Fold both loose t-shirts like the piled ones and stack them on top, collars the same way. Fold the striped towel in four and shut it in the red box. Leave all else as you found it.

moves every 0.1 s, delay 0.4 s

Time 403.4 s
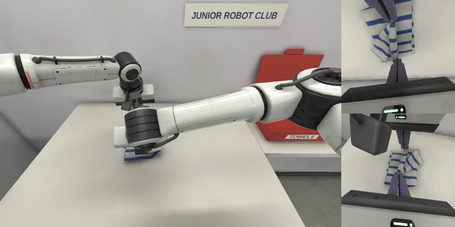C540 R471605333477582553597515519004e561536302 L467606367498595531401502487002e414527297 E500540

hold
hold
hold
R498502499500501499500 L498503499
R497504498500501498500 L496506497
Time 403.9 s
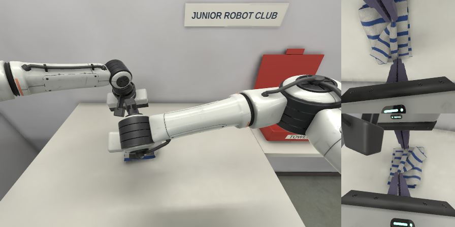C540 R467609333476582551597516519004e557539302 L463610366501595531401505486002e409529296 E500540

R497505498 L495507495
R498505498500501498500 L495506495
R498506498500501497500 L497506496
R497505498501501496500 L498505497
R499503500
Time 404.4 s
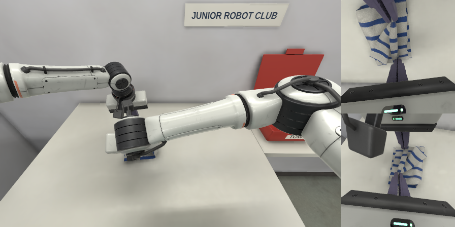C540 R466610332478583552597514518004e554540302 L462612365501595531401505486002e408530295 E500540

L499501500
hold
hold
R499500500500500499525 L500500500500500501540
R499500500 L500499500500500502540
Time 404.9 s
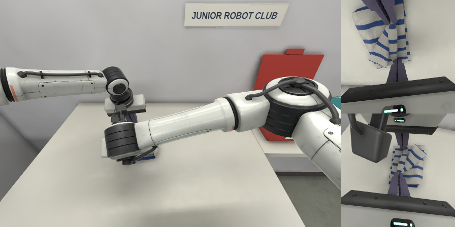C540 R465612331483583553598510517004e550540301 L461614364501595531401505486002e407531295 E500540

R499499500 L500499500500500502540
R498499499500501499500 L500500500500499502540
R497499499500501498500 L499500500500499502536
R496499499 L498500500500500502500
R498499500500500499500
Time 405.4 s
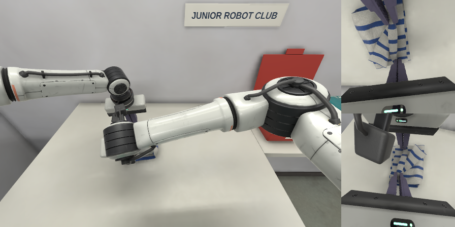C540 R465612331483583553598509517028e549540301 L461614364499595531401503486008e407530295 E500540

hold
hold
hold
hold
hold
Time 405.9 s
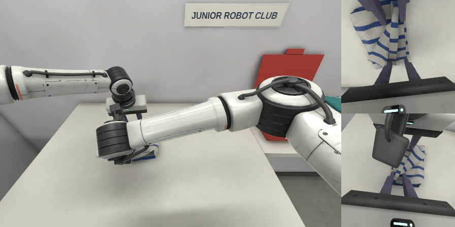C540 R464612331486584553598506516029e547540301 L460614364496595531401500486044e408530296 E500540

R499500500500500501500 L502501500
R497500500500500502500 L504502500
R496500499500499502500 L499501500
R494501499500499502500 L492500499
R493501499499499503500 L489500498
R493500499499499503500 L489500498
R494500499500499503500 L490500499
R493500498500499503500 L489500499
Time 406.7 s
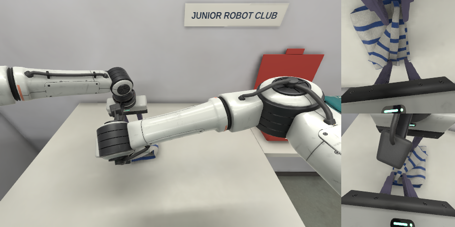C540 R462612331483583553598509517029e547540301 L460614364496595531401500486044e409530296 E500540

R493500499 L489501498
R493500499500500502500 L489500498
R494500499500499503500 L490500498
R495500499499499503500 L490500498
R494500499499499502500 L489500499e494496496
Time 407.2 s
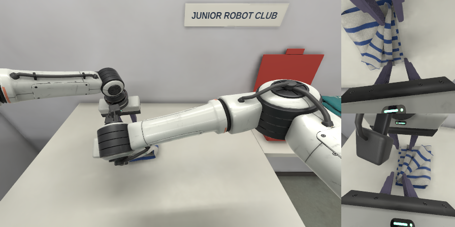C540 R458612330478583552597514519029e547541301 L454615363496595531401500486044e404530294 E500540

R493500499500499502500 L489500499
R494500499500500502500 L490500498
R494500499500500502500 L490500498
R494500499500499502500 L489500499
R495499499500499502500 L489498499
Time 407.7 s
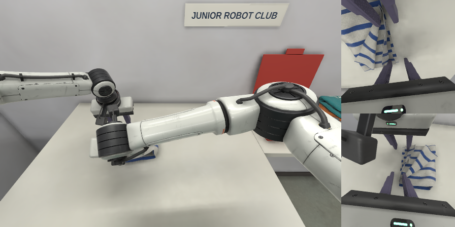C540 R455612330474582550596519520029e546542301 L448615362496595531401500486044e400530291 E500540

R496491498500499502500 L490491498
R497482496499499503500 L490484498
R498477495 L491481499
R498479496500500502500 L492481499
R498488497 L495488499
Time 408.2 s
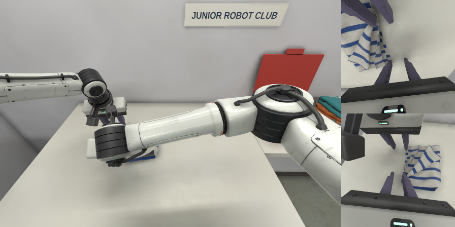C540 R452611329470581550595522521029e546543301 L442614361496595531401500486044e396530288 E500540

R500496499
hold
hold
R512496499500500499515 L507498500497500500516
R525491498500500497500 L516496501495500500500
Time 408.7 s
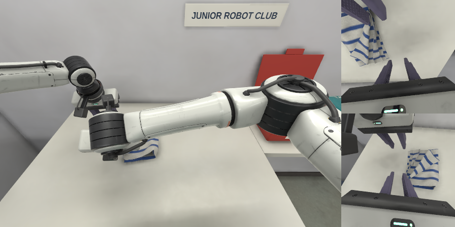C540 R451602327467580550594526521029e547539301 L439606361496595531401501486044e392526285 E500540

R530488497499501497500 L521494502494500499500
R529489496499501497500 L519494501494500499500
R529490497499501497500 L518495501494500499500e520496511
R530490498499501497500 L519496501494500499500
R534493504499500497500 L517499502
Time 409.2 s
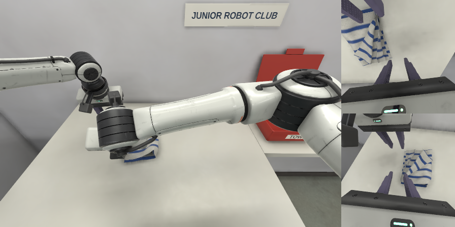C540 R458599326469581550595524521044e552537301 L443604361496597526401500486044e395526288 E500540

R537497511498500497500 L514505502498500500500
R539498513497500498500 L512508502498500500500
R539498513497500498500 L513508502
R540498514497501498500 L513507502499500499500
R538499514497501497500 L512508502
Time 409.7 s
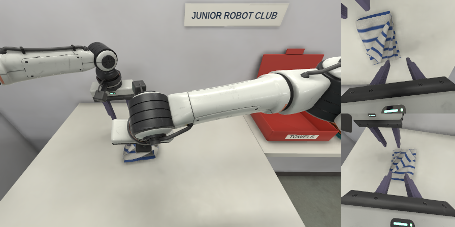C540 R475594327473583548596519520044e566532301 L453603362498599517401500486060e406525294 E500540

R531500512497500497500 L507509501499500500500
R525502511498500498500 L503510500
R522502511498500498500 L500511500
R521502511498501498500 L500511500
R521502511498501498500 L500511500
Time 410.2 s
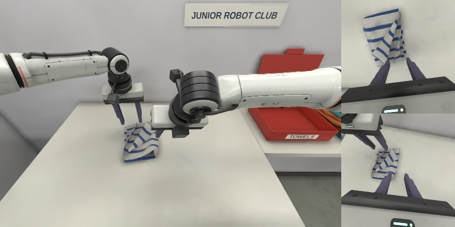C540 R497593334477587544597516518044e585531297 L459607363498599514401500486060e412528297 E500540

R519502510498500498500 L500510500
R512502506 L500506500
L500502500
hold
hold
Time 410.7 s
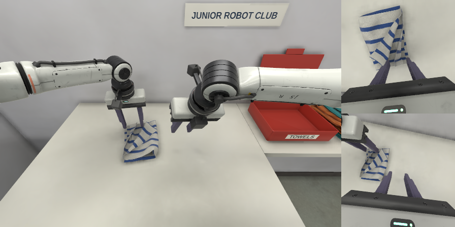C540 R509594340480589540597514517044e594531293 L460613363498599513401500486060e413532298 E500540

L494500499e496496498
L488500498
R500499500 L486500498
L487500498
L487500499
L487500499
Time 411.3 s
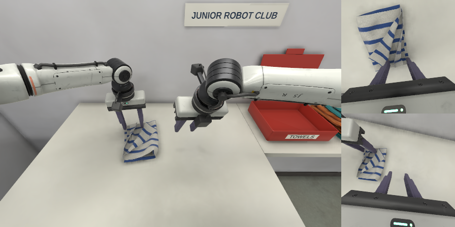C540 R511594341481590540598513518044e596532292 L459614362498599513401500486060e412532297 E500540

L487501498
L488501497
L488501498
L488500499
L488500498
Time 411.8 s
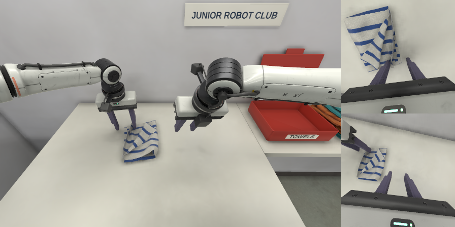C540 R511594341481590540598513518044e596532292 L451614362498599514401500486060e407531295 E500540

L489501498
L488501498e493498496
L488499498e493495495
L490491497501500500500
L493483496502500500500
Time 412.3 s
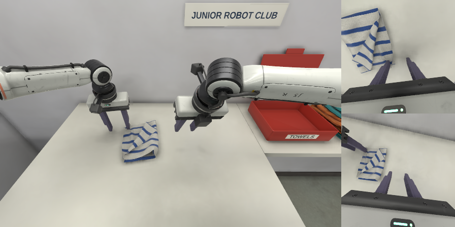C540 R511594341481590540598513517044e596532292 L445614360498599514401500486060e402532293 E500540

L494479496502500501500
L495481496502500501500
L497489498
L498496499
hold
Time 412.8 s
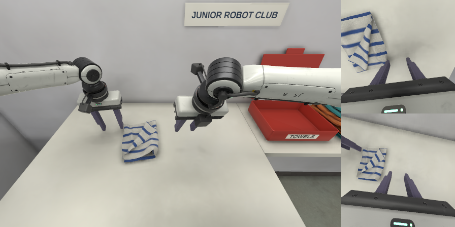C540 R511594341481590540598513518044e596531292 L439609359498599516401500486060e396528288 E500540

hold
L513498500500502500464
L525497500499505500500
L529496500499506500500
L529496500500505500500e516496509
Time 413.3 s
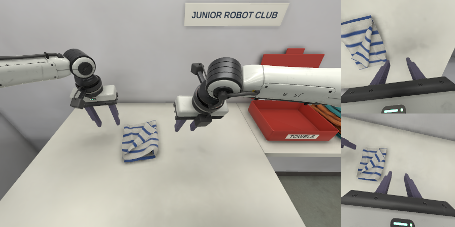C540 R511594341481590540598513517044e596531292 L437605358497598517401500486060e394526287 E500540

L529496500500505500500e517496509
L528496500499506499500e517498509
L528496500499506499500e517498508
L528497500500506500500
L528501500499506500500
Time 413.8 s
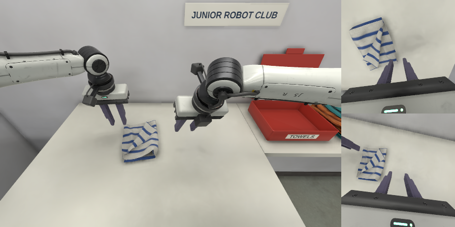C540 R511594341481590540598513517044e596531292 L449604358499599517400500493025e401526291 E500540

L526506500498507500500
L526507501499508500500
L526507501499508500500
L526508500499507500500
L524507501499507500500e520503505
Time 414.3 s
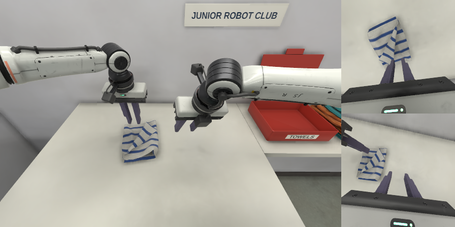C540 R511594341481590540598513517044e596532292 L465603358501599515400500505024e411525296 E500540

L515504501
hold
hold
hold
R504500500 L499504500
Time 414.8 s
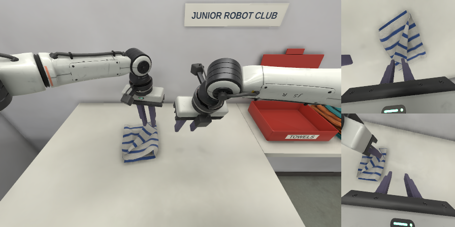C540 R511594341481590540598513517044e596532292 L479607358502599512402500519024e423529300 E500540

R507500501 L497509499
R508500501 L496511499
R508500501 L497510500
R507500501 L498509500
R504501501 L499508500
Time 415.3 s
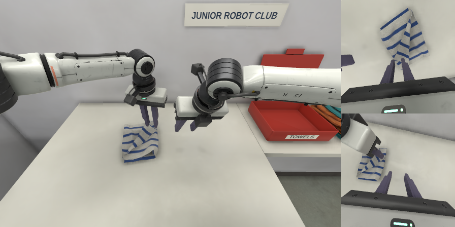C540 R512594341481590540598513517044e597532291 L480608358502599512402500520024e423530300 E500540

R503500501 L500508500
R504500501 L500507500
R503500500 L500506500
R502500500 L500505500
R502500500 L500505500
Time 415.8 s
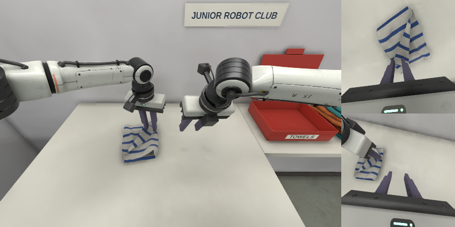C540 R515594342480590540598513518044e599532290 L479613358502599512402500520024e422532300 E500540

L500504500
R501500500
L500501500
hold
hold
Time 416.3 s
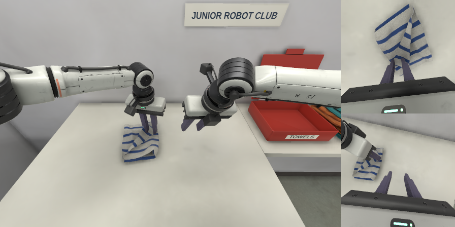C540 R517594342481590540598513517044e600532289 L479616358502599512402500520024e423534300 E500540

L500501500500500500497
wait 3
L500501500500500500497
hold
L500501500500500500497
hold
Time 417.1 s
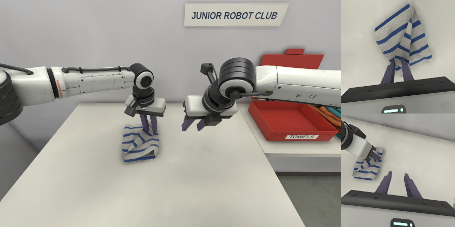C540 R517594342481590540598513517044e601532289 L479617358502599512402500520021e423534301 E500540

L500501500500500500497
hold
L500501500500500500497
hold
L500500500500500500497
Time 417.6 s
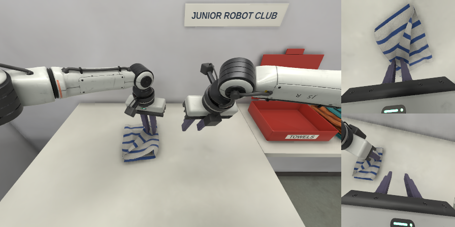C540 R517594342481590540598513517044e601532289 L479617358502599512402500520014e423534301 E500540

hold
L500501500500500500497
hold
hold
hold
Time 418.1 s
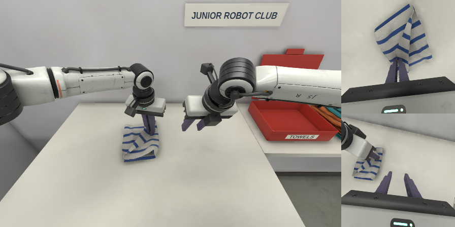C540 R517594342481590540598513517044e601532289 L479617358502599512402500520006e423534300 E500540

L500496501500500498500
L499491501500501497500
L498488501501501496500
L498488500500500496500
L495489501499501495500e488495496
L492490502499502494500
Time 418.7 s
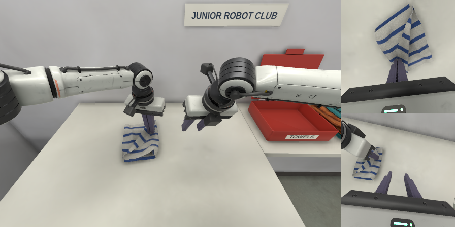C540 R517594342481590540598513517044e601532289 L479616358504599512402502520002e422534300 E500540

L490490503499503494500
L490491503498503493500
L489495503498502493500
L487498503498502494500
L487499503498503494500
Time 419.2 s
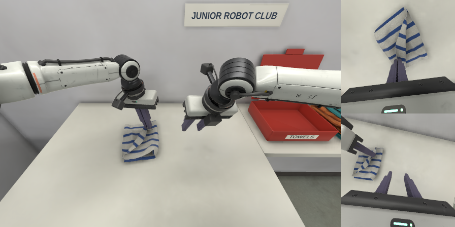C540 R517595342481590540598513517044e601532289 L475609359515598511404512523002e414532298 E500540

L487500503499503493500
L488502502499503494500
L488505502498503495500
L489507503498502495500
L489508502499502495500
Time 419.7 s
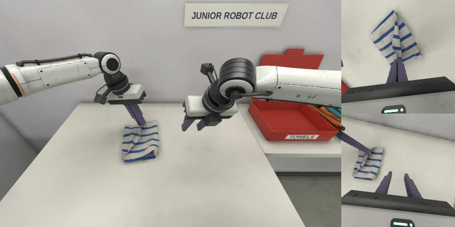C540 R517595342481590540598513517044e601532289 L469607360526596507407524527002e408535296 E500540

L490507502499502497500
L493506502
L495506502500501500500
L494506502e500513500
L495504501500501500500e500513500
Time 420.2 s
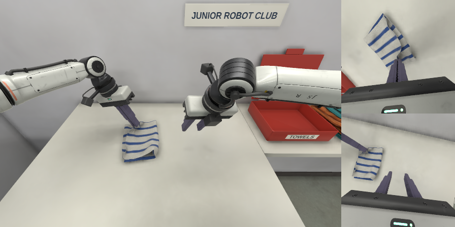C540 R517595342481590540598513517044e601532289 L462611362536593502411534531002e403541294 E500540

hold
hold
hold
L498499501501497501500
L496499501501495502500
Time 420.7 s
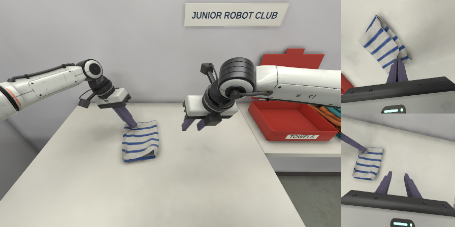C540 R517594342481590540598513517044e601532289 L460613362537593501412534532002e403545294 E500540

L495499500500494502500
L496500500500494502500
hold
L499500500
hold
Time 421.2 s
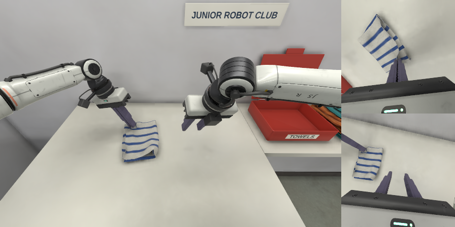C540 R517594342481590540598513517044e601532289 L459612363534594504409532527002e401544293 E500540

L500500500
L501500500501500500540
L500500500501499505540
L499499500502497509540
L501498500503497511540
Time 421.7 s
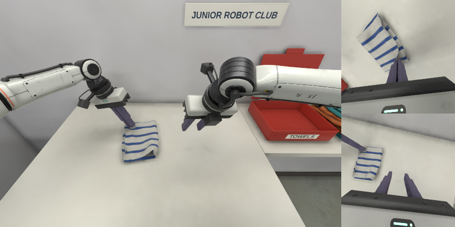C540 R517594342481590540598513517044e601532289 L458612363533594506408531525002e401544292 E500540

L500499500502497511536
L501501500502497510500
L503502499502497509500
L503503499501497509500
L503502500501497508500
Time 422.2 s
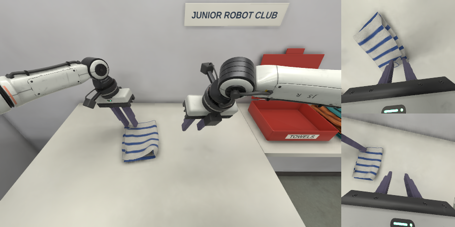C540 R517594342481590540598513517044e601532289 L458612363520597510404518522041e402541293 E500540

L502501500501498505500
hold
hold
hold
L493501500
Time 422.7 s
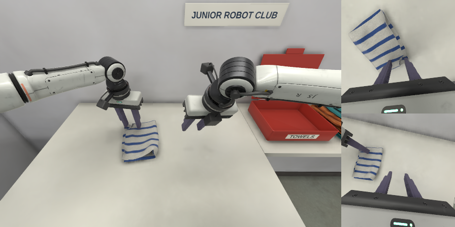C540 R517594342481590540598513517044e601532289 L459613362503599513401501517046e408538296 E500540

L486502501
L483502501e491497496
L484501501
L486500502
L488500502
L489501502
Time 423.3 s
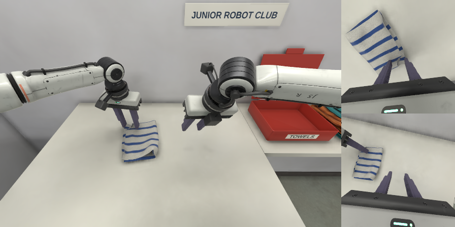C540 R517594342481590540598513517044e601532289 L455614363503599514401500516046e406537295 E500540

L489501502
L489501502
L489500502
L489500502
L488499501
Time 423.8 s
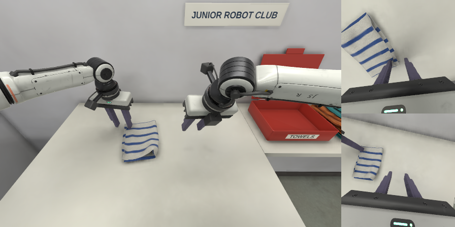C540 R517594342481590540598513517044e601532289 L449614363503599514401501516046e403537294 E500540

L486491498500498500500
L484482494500497500500
L484478489500496500500
L485479484500495500500
L485479482500495501500
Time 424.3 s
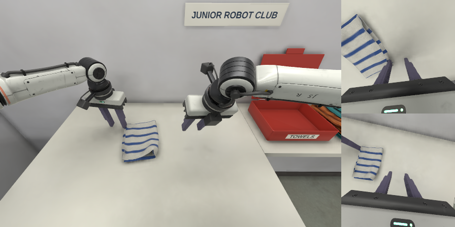C540 R517594342481590540598513517044e601532289 L442614364503599513401500516046e400538292 E500540

L485479482499496501500e484487486
L485480483499496500500e485488486
L487482484500496500500
L492489490500497500500
hold
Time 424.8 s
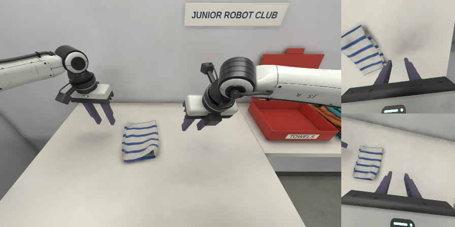C540 R517594342481590540598513518044e601532289 L433602357501599514400500508046e389531284 E500540

L500500500499500500500
hold
R497500501500500500497
R487501503499500499500
R476503506497500498500
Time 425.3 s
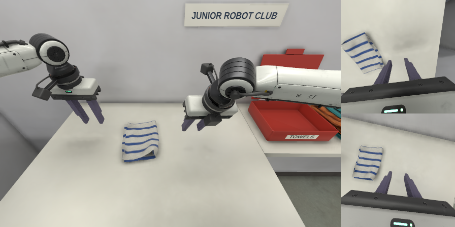C540 R517594342481590540598513517044e601532289 L428596351501599514400500503046e385529280 E500540

R471504507497501498500
R470504507498500498500
R471504507498500498500
R472504507497500498500
R475507506498500499500
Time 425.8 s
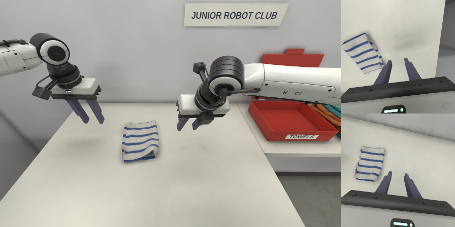C540 R511595343482591538598512517044e594532293 L428595351500599514400500503046e385529280 E500540

R479510506498500499500
R481511505498500499500
R481511505497500499500
R481511506497500499500
R483510506498500499500
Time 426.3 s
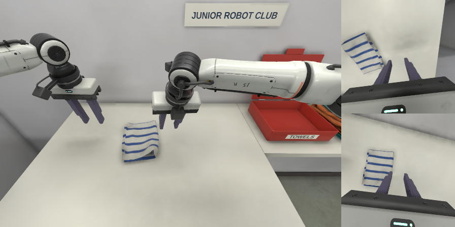C540 R496598347486593533598509516041e576532299 L428596351500599514400500503046e385529280 E500540

R490506503
hold
R500500500
R500500500500500500500
hold
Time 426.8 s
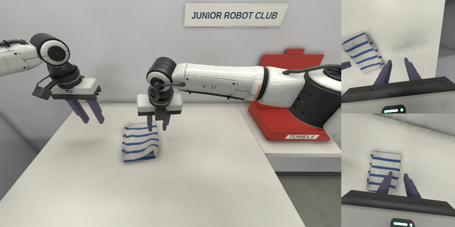C540 R485604350488595528598508516041e562536302 L428596351500599514400500503046e385529280 E500540

hold
R499507500
R498514500
R498517500
R498517500
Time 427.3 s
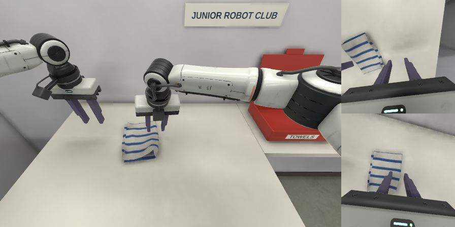C540 R485605350488595528598508516041e561536302 L428596351500599514400500503046e385529280 E500540

R499514499
R500510500
R501507500
R500507500
R500506500
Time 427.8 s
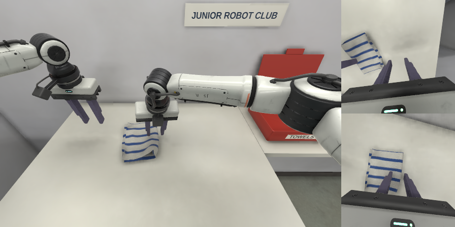C540 R484611350488595528598508516041e560540302 L428596351500599514400500503046e385529280 E500540

R500504500
R500503500
R500503500
R500502500
hold
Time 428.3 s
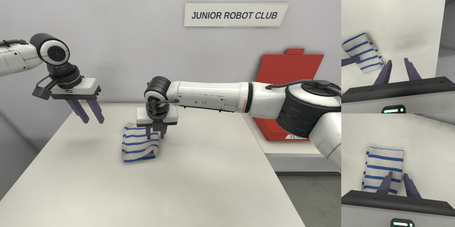C540 R484616350488595528598508516041e560542302 L428596351500599514400500503046e385529280 E500540

hold
R498501500500500500490
R496501500
R496501499
R497501499
hold
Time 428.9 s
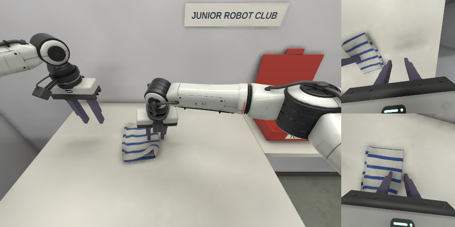C540 R484617350488595528599507515042e560542302 L428596352500599514400500503046e385529280 E500540

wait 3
R498501500500500500490
R496500500500500500490
hold
R499501500
R500501500
